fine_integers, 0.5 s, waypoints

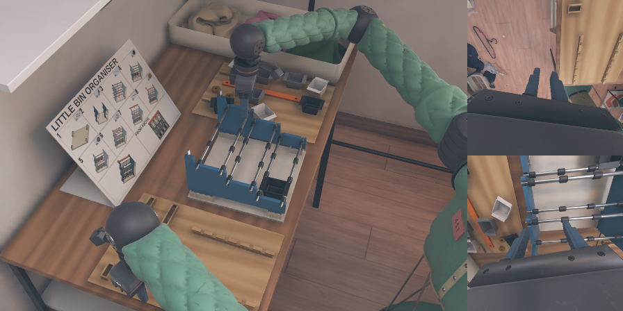R 629 -448 195, -1 0 -100, 20 98 0, 68. L 841 133 227, 0 1 -100, -62 -79 -1, 22. Camera 679 604 1105, -1 -69 -73, -100 2 0
62918,-44839,19503,-3079,-31193,-33,6788,84103,13313,22650,-29644,10222,-26,2167

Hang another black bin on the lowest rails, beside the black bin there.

67288,-56543,19483,-1827,-31338,-31,6788,84119,13342,22629,-29647,10236,-14,2167
